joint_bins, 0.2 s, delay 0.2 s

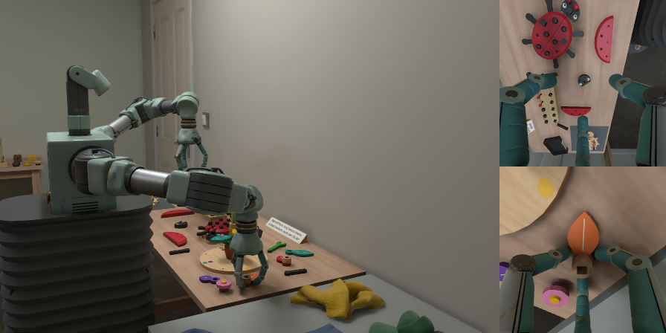R joints 91 61 -108 114 -123 88 -73, 428 -322 15, 0 0 -100, 20 -98 0, 41, tips 0 -29 147, 24 14 146, -24 14 146. L joints 118 44 -96 112 -106 116 -117, 426 202 266, 0 0 -100, -84 -55 0, 81, tips 0 48 147, 42 -24 146, -42 -24 147. Torso joints 315. Base. Camera -71 -1409 549, 42 89 -17, 91 -42 1

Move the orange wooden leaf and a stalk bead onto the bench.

142 128 132 132 134 143 125 84 128 128 128 128 128 128 128 128 128 128 128 128 128 128 128 128 145 128 128 128 128 128 128 128 128 128 128 128 128 128
